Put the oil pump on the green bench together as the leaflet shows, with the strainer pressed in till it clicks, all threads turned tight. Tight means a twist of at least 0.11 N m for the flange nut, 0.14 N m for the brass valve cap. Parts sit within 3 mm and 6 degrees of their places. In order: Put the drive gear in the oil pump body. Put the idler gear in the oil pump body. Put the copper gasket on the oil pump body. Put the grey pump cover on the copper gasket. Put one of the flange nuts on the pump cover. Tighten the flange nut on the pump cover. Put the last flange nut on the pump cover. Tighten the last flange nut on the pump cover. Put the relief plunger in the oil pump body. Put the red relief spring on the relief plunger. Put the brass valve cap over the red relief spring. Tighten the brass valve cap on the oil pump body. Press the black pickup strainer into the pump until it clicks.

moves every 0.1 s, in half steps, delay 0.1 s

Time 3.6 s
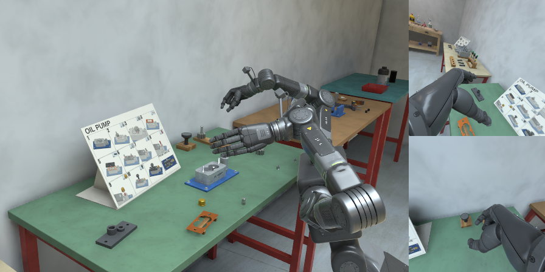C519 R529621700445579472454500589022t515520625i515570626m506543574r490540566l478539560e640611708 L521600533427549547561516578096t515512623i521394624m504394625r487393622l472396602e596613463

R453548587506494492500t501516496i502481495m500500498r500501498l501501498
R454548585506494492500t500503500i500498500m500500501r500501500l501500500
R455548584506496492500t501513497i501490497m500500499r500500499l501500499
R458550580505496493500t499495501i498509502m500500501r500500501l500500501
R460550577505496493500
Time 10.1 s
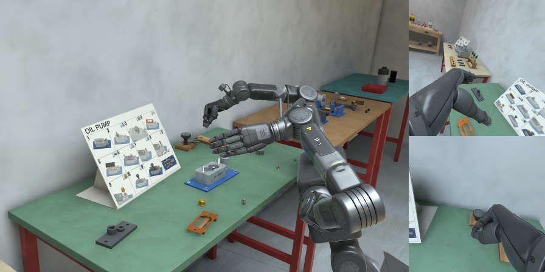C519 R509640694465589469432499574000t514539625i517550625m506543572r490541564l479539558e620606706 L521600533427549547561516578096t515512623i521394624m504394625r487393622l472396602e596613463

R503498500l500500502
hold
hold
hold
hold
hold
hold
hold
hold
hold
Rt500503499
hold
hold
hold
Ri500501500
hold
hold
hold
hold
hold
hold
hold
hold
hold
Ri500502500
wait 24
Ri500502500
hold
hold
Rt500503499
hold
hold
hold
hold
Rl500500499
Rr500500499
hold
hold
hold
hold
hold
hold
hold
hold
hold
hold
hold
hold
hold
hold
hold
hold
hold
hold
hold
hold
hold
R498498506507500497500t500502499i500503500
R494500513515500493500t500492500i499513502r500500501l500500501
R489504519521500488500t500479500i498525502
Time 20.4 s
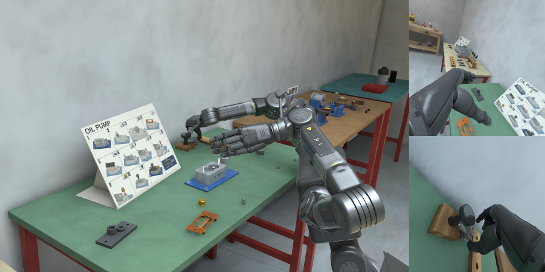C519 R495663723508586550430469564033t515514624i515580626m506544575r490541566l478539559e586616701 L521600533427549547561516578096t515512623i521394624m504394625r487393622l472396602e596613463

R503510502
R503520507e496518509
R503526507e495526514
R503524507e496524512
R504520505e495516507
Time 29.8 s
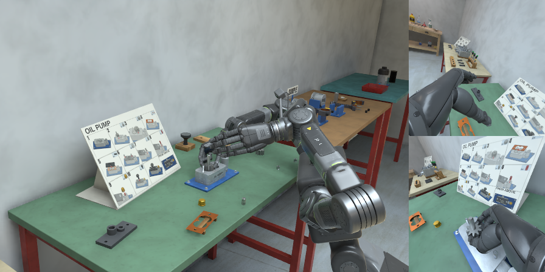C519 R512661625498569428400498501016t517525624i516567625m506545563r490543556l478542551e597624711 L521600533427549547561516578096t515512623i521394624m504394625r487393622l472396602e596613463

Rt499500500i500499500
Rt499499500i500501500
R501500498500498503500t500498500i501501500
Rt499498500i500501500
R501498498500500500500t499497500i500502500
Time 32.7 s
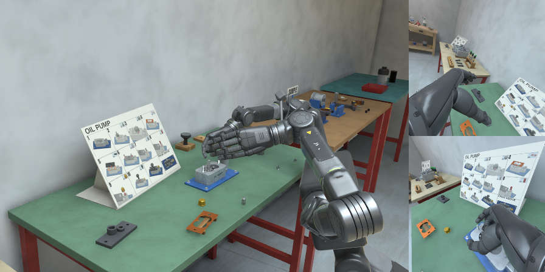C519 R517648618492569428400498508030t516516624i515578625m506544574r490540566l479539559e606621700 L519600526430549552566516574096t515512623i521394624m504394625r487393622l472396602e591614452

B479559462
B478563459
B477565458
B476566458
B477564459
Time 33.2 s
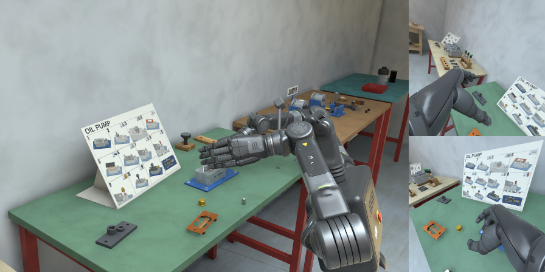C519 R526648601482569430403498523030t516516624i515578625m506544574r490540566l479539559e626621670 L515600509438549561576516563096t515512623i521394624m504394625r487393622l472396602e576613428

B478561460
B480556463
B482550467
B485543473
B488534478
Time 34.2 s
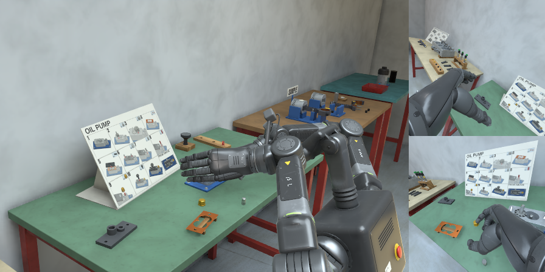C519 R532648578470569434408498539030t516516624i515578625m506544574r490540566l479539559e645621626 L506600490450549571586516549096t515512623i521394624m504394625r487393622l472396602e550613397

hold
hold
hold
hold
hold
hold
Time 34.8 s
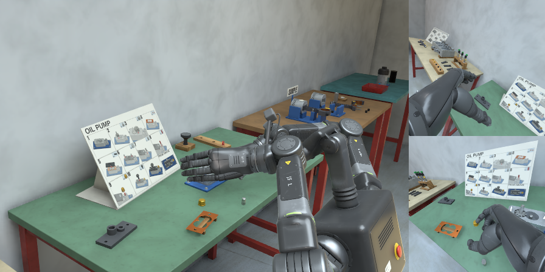C519 R532648579470569434408498539030t516516624i515578625m506544574r490540566l479539559e644621626 L506600491450549571586516549096t515512623i521394624m504394625r487393622l472396602e550613397

hold
R510496520501508498500t499498500i499502500
R519494546504518498500
R531492574505528496500i500502500
R538492588506534495500
R539494597507536493500
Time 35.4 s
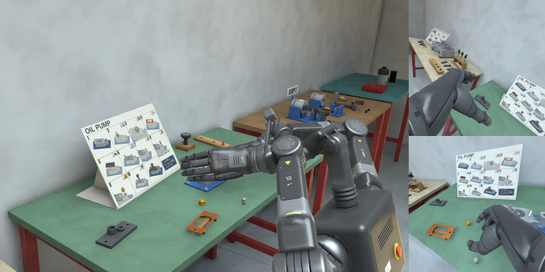C519 R535647587464571439413498549032t515514624i515579625m506544574r490540566l479539559e651620625 L506600491450549571586516549096t515512623i521394624m504394625r487393622l472396602e550613397

R540496599507538493500
R538498601507538493500e541512497
R540502599506538492500e533514499
R538504601506538492500e528512498
R537506600504538491500e522508496
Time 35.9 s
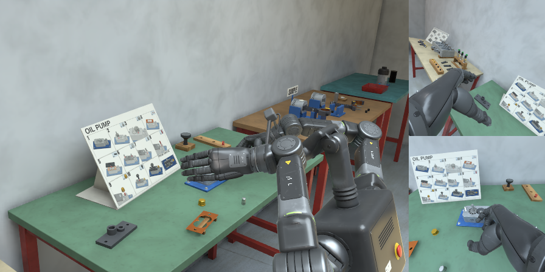C519 R545647614451576458434500575032t515514624i515580625m506544574r490540566l479539559e663622624 L506600491450549571586516549096t515512623i521394624m504394625r487393622l472396602e550613397

R537508600504538491500e517506497
R538510601504540491500e511506498
R538510601504538491500
R537512600505538489500
R534510600505538489500
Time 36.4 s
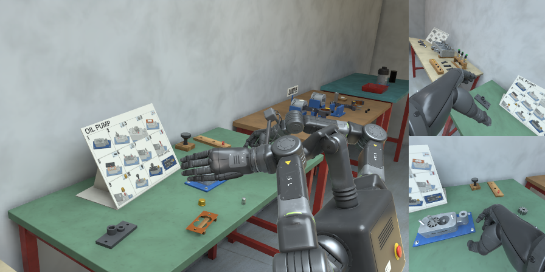C519 R554650642446581478463501593032t515514624i515580625m506544574r490540566l479539559e668625623 L506600491450549571586516549096t515512623i521394624m504394625r487393622l472396602e550613397

R536512602504538491500
R537516603503538490500
R536518602501536491500
R535520599501534491500
R534522598503532492500e471500509
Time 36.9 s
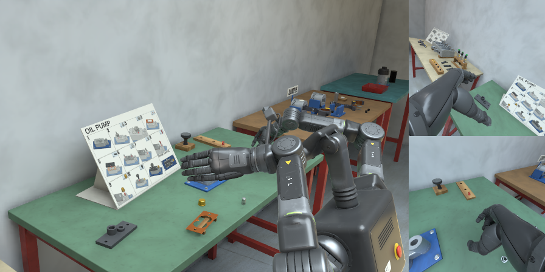C519 R564654670450586497496501600032t515514624i515580625m506544574r490540566l479539559e665623624 L506600491450549571586516549096t515512623i521394624m504394625r487393622l472396602e550613397

R534524598501532491500e466502510
R533526595500530493500
R531526588500528493500
R526524580501524496500
R522518562501518496500
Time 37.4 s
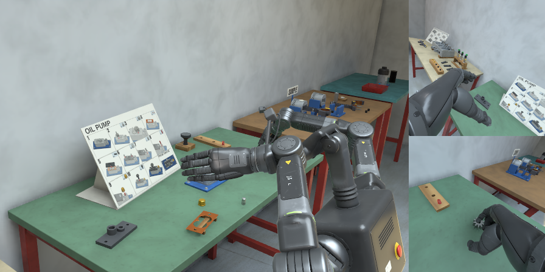C519 R573662695457590510523501597032t515514624i515580625m506544574r490540566l479539559e656623626 L506600491450549571586516549096t515512623i521394624m504394625r487393622l472396602e550613397

R517512544500512497500
R509504521501508498500
hold
hold
hold
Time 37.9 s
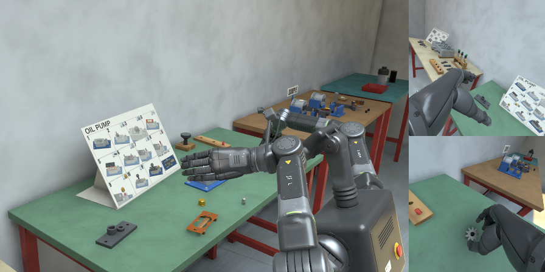C519 R576665706460591514533500594032t515514624i515580625m506544574r490540566l479539559e650624627 L506600491450549571586516549096t515512623i521394624m504394625r487393622l472396602e550613397

hold
hold
R500496497
R498496496
hold
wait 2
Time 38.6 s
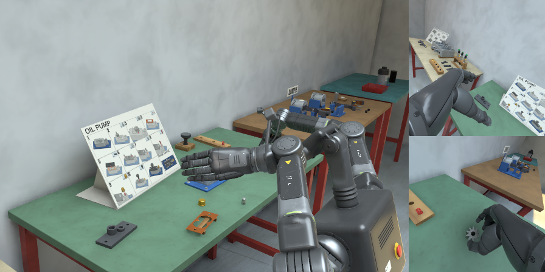C519 R576665706460591514533500594032t515514624i515580625m506544574r490540566l479539559e650624627 L506600491450549571586516549096t515512623i521394624m504394625r487393622l472396602e550613397

R503512500
R503526500
R503534500499498502500
R501528498
R501514498
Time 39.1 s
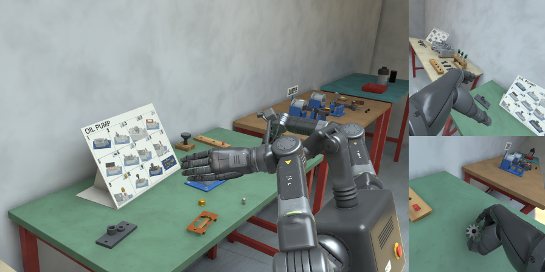C519 R576671706460591513533501595032t515514624i515580625m506544574r490540566l479539559e651625627 L506600491450549571586516549096t515512623i521394624m504394625r487393622l472396602e550613397

hold
hold
Rt500503500i500498500
Rt500505500i500495500
hold
Rt500504500i500495500
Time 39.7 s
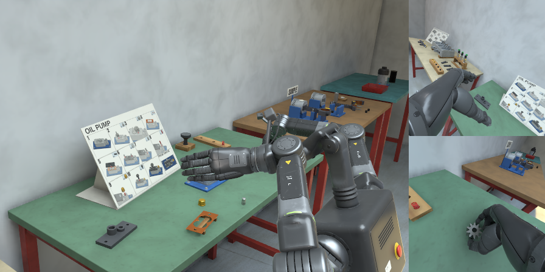C519 R576672706460591513532501595028t515517624i515577625m506544574r490540566l479539559e651626628 L506600491450549571586516549096t515512623i521394624m504394625r487393622l472396602e550613397

Rt500503500i500496500
Rt500503500i500496500
Rt500499500i500496500
Ri500496500
Ri500496500
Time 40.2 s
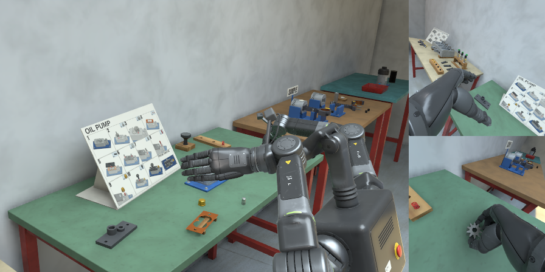C519 R576672706460591513532501595022t515519624i515571625m506544574r490540566l479539559e651626628 L506600491450549571586516549096t515512623i521394624m504394625r487393622l472396602e550613397

Ri500496500
Rt500505500i500496499
Rt501516497i501487496m500500497r500500497l500500498
R501494496t501515498l501500497
R497476490501496498500t500511498i501491498m500500497r500500497
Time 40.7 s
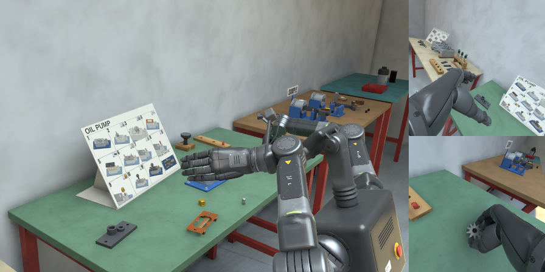C519 R576672706460591513532501595018t515521624i515567625m507544572r490540565l479539558e651626628 L506600491450549571586516549096t515512623i521394624m504394625r487393622l472396602e550613397

R492456484500490500500t501511498i502489498m500500497r500500497l501501497
R476448468502478501500t501513498i502488497m500500497r500500497
R465452453502468501500t502514497i502486496m500500497r500500497l500500498
R457458443500462500500t502517496i502483495m500500497r500500497l500500498
R456460441500462500500t502519495i503481494m500500497l500500498
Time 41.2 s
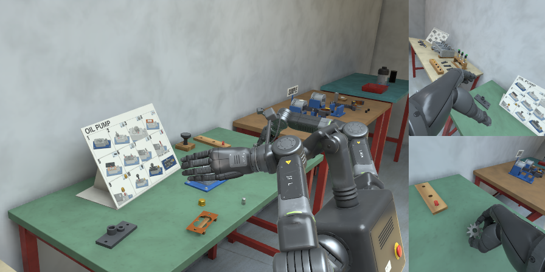C519 R570663698458590507515500599018t515522624i515566625m507544568r490540560l479540554e653624627 L506600491450549571586516549096t515512623i521394624m504394625r487393622l472396602e550613397

R455462443500460500500t502522494i503478492m500500497r500501497l500501498
R455464443500460500500t503525493i504476491m500500497
R456470441500460500500t503526492i504475490m500501498l500501499
R457474443500462500500m500501498r499501499l500501499
R457476443499462502500
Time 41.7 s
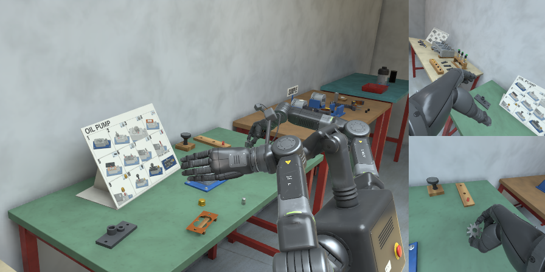C519 R558655683459591492480500598016t515523624i516566625m507544564r491541557l479541552e653622626 L506600491450549571586516549096t515512623i521394624m504394625r487393622l472396602e550613397

R455476443499462502500
R455478443500460500500i503476491r500502499
R453478442500460500500
R456478441499460502500
R456478441499462502500
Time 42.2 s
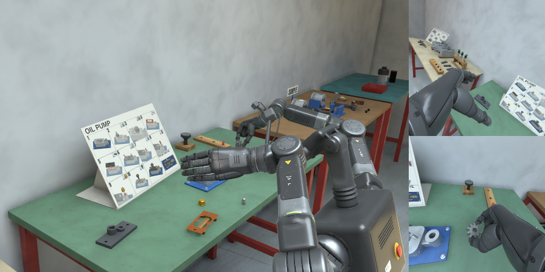C519 R546650668464591477447500585016t515524624i517566625m507545563r490543556l478542551e648621626 L506600491450549571586516549096t515512623i521394624m504394625r487393622l472396602e550613397

R456480441500462500500
R453480442500462500500
R451482438500460500500
R450484435500460500500
R446488432499462502500
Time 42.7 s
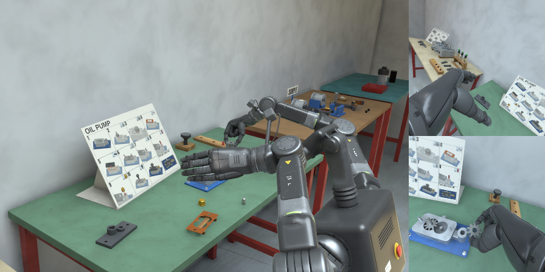C519 R534646652475591466421501561016t515524624i517566625m507545563r490543556l478542551e638621626 L506600491450549571586516549096t515512623i521394624m504394625r487393622l472396602e550613397

R445492429499462502500
R443498428500462500500
R447504430502464501500
R461524448499474502500
R479542470499486502500
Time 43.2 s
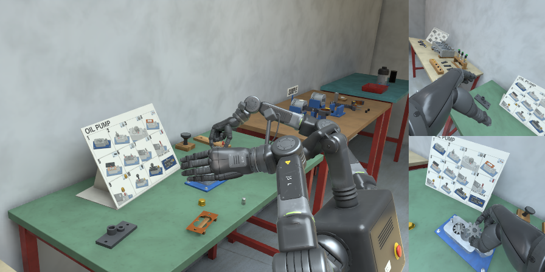C519 R520646634487591460405500532016t515524624i517566625m507545563r490543556l478542551e623622623 L506600491450549571586516549096t515512623i521394624m504394625r487393622l472396602e550613397

R494546488e495532514
R501538498e501526513
R503520500t504525492e500514507
R503506500500500500500e497502500
hold
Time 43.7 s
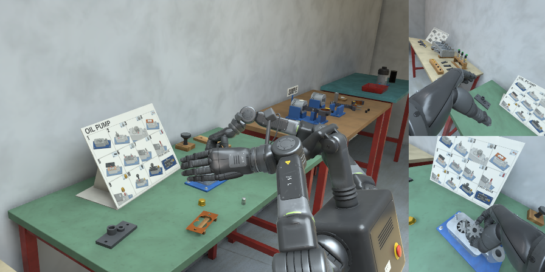C519 R518656632488590459404500528016t515524624i517566625m507545563r490543556l478542551e621628625 L506600491450549571586516549096t515512623i521394624m504394625r487393622l472396602e550613397

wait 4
R503496500
hold
hold
R501498498504502501500
R501502498508504499500
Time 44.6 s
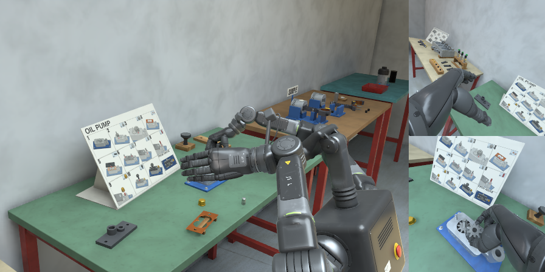C519 R518656632488591459404500528016t516524624i517566625m507545563r490543556l478542551e622627625 L506600491450549571586516549096t515512623i521394624m504394625r487393622l472396602e550613397

R501508498507504497500
R498514499506504499500
R498518499
R503518500
R503510500
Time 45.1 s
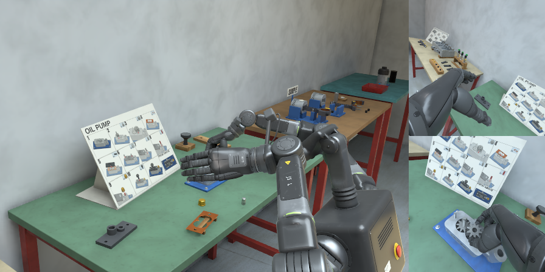C519 R518660632488593464405499531016t516524624i517566625m507545563r490543556l478542551e622627625 L506600491450549571586516549096t515512623i521394624m504394625r487393622l472396602e550613397

R503502500
hold
hold
Rt502513497i501487496
R501500498500498500500t499500500i500499500
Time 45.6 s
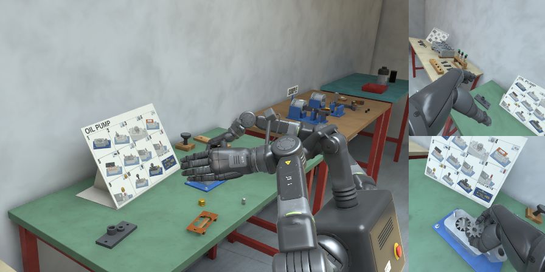C519 R518660632488593464405499531016t516524624i517566625m507545563r490543556l478542551e623627626 L506600491450549571586516549096t515512623i521394624m504394625r487393622l472396602e550613397

Rt500499500i500501500
R503496500500500500500t500498500i501501500
R503480500500502500500t500498500i501501500
R503460500t499497500i500502500
R501448498t499496500i499506500m500499504r500499504l500500502
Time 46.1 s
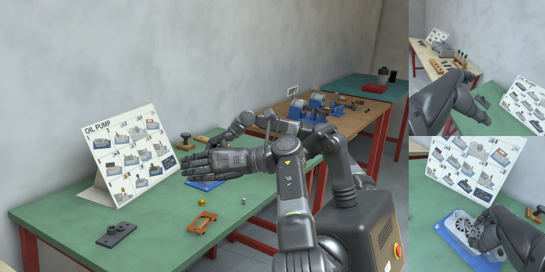C519 R518658632488593464405500531021t516521624i517569625m507545563r490543556l478542551e622627625 L506600491450549571586516549096t515512623i521394624m504394625r487393622l472396602e550613397

R502452497m500499506l500499503
R501468498i499505500m500500506r500498507l501498506
Rm500500506r500500504
Rm500500506r500501503l500500503
Rr500500502l500500502
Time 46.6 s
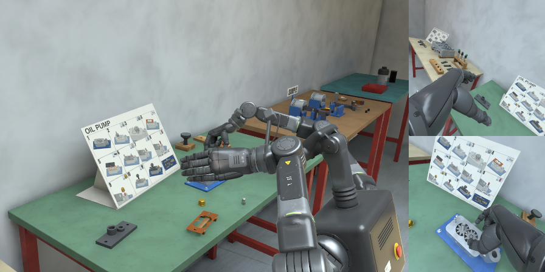C519 R518651632488593464405500531027t516517624i516576625m507544571r490541563l479540557e621623623 L506600491450549571586516549096t515512623i521394624m504394625r487393622l472396602e550613397

hold
Rt499497501i500505501m499500505
Rt499488502i502515502m498505523r500499501
Rt500478501i505522500m498528544l500500501
Rt500475498i507522498m501554544r500499501
Rm503552527r500500501
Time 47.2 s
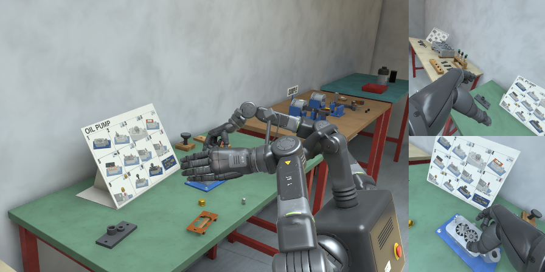C519 R518651632488593464405500531049t515506626i518591627m505548598r490541565l479540559e621623623 L506600491450549571586516549096t515512623i521394624m504394625r487393622l472396602e550613397

Rt500491498i503508499m501537508r500500501
Rm500517500
Rm499508500
hold
L501498498500502500500
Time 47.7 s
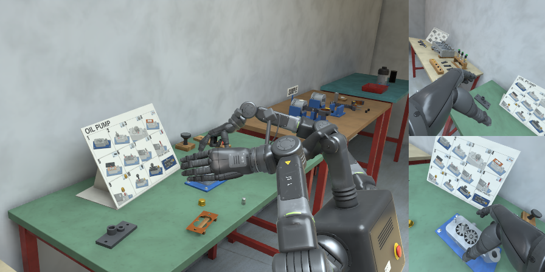C519 R518651632488593464405500531096t515488623i523605625m506606625r490540566l478540559e621623623 L506600491450549571586516549096t515512623i521394624m504394625r487393622l472396602e550613397

L496498499498508499500
L489496502495516497500
L482498504492526494500
L477498505489532495500
L474500506487534494500
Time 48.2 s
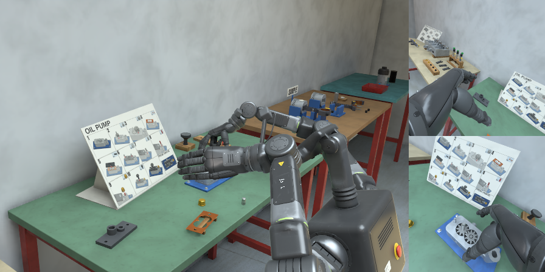C519 R518651632488593464405500531096t515488623i523604625m506607625r490540566l478540559e621623623 L504600491459553574591516539096t515512623i521394624m504394625r487393622l472396602e546617396

L473498507487534494500
L474500509486534495500
L474502509488534496500
L476502510488536496500
L474504509487536498500
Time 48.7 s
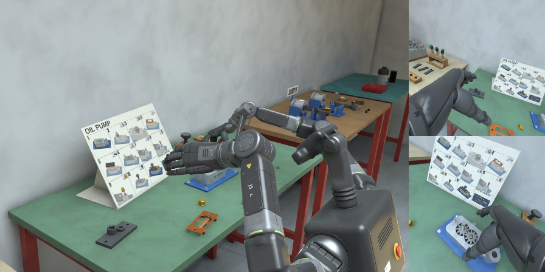C519 R518651632488593464405500531096t515488623i523604625m506607625r490540566l478540559e621623623 L497601494486563576599513507096t515512623i521394624m504394625r487393622l472396602e538624397

L477504508486534500500
L477506508486534500500
L476504510486534500500
L475506511486534500500
L475508511486536500500
